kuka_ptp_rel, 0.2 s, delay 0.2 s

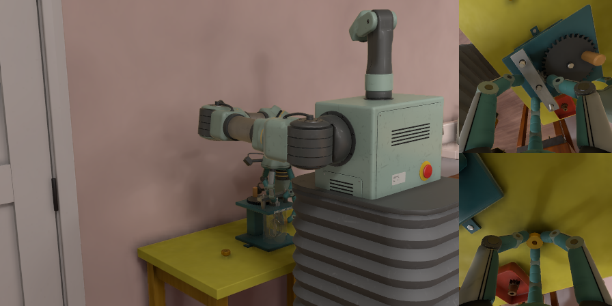R joints 82 29 -108 67 -110 79 -105, 594 -236 17, 0 0 -100, 52 -85 0, 22, tips 0 -21 145, 15 9 145, -16 9 145. L joints 92 1 -97 86 -119 100 54, 467 -84 161, 0 0 -100, 100 0 0, 44, tips 0 30 147, 26 -15 146, -25 -15 147. Torso joints 397. Base. Camera -829 1146 661, 76 -62 -20, -63 -77 -3

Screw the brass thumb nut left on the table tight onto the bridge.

R: PTP_REL {A1 3.14, A2 1.60, A3 -0.58, A4 5.16, A5 -0.82, A6 1.18, A7 -0.37}
R: GRIP(7.7)
L: PTP_REL {A1 2.28, A2 0.78, A3 1.29, A4 1.22, A5 1.03, A6 1.54, A7 1.14}
L: GRIP(43.6)
